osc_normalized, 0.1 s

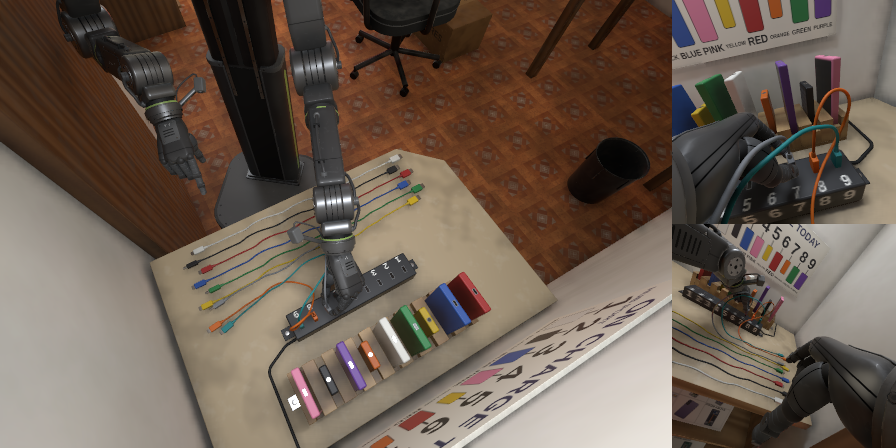R 407 81 142, 18 24 -95, 88 39 26, 60, tips 13 -11 103, 13 88 104, 5 36 63, -9 33 56, -18 33 50. L 613 375 67, 46 -26 -85, -66 -74 -13, 4, tips 12 -28 105, 13 -52 106, 6 -37 55, -8 -35 49, -18 -34 44. Base. Camera 763 405 759, -42 -6 -90, -16 99 1

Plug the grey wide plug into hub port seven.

[0.000, 0.000, 0.000, 0.000, 0.000, 0.000, -0.50, 0.000, 0.000, 0.000, 0.000, 0.000, 0.000, 0.000, 0.000, 0.000, 0.000, 0.000, 0.000, 0.000, 0.000, 0.000, 0.001, 0.001, -0.003, 0.002, -0.001, -0.067, 1.00, 0.000, 0.000, 0.000, 0.000, 0.000, 0.000, 0.000, 0.000, 0.000, 0.000, 0.000, 0.000, 0.000, 0.000, 0.000, 0.000, 0.000, 0.000]
